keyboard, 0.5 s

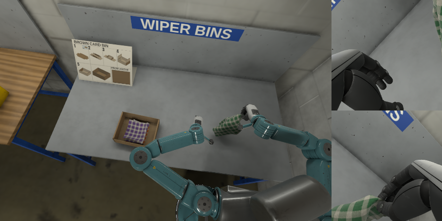R 462 850 402, 4 98 20, 17 -20 96, 0, tips 15 42 122, 20 56 125, 5 57 124. L 226 974 378, 2 100 8, -23 8 -97, 37, tips 15 -21 124, 21 -73 125, 4 -73 125. Base. Camera 1978, 4 90 44, 100 -5 0

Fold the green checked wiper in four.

R> a2 w1 e1 L> a4 f3 w3 q1 x1
